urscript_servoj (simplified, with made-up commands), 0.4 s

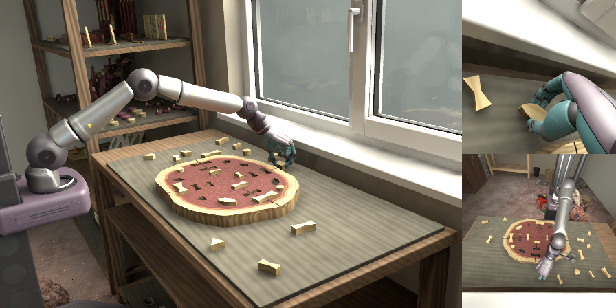R joints 11 61 -3 48 -16 37 31, 791 -174 35, 0 0 -100, 85 -52 -1, 21, tips 15 27 124, 24 61 126, 6 63 125, -10 40 59, -21 40 54. Torso joints 516. Base. Camera -97 -1412 582, 46 83 -31, 86 -50 -6
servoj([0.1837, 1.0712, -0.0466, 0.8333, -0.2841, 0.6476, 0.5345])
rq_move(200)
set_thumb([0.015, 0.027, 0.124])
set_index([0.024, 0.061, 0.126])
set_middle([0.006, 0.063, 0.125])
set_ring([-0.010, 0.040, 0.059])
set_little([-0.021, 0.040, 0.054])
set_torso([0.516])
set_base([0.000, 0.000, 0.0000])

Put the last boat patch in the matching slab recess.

servoj([0.2211, 0.9671, -0.0283, 0.8677, -0.2675, 0.7069, 0.4764])
rq_move(239)
set_thumb([0.017, 0.049, 0.117])
set_index([0.022, 0.049, 0.122])
set_middle([0.006, 0.053, 0.121])
set_ring([-0.010, 0.041, 0.057])
set_little([-0.022, 0.042, 0.051])
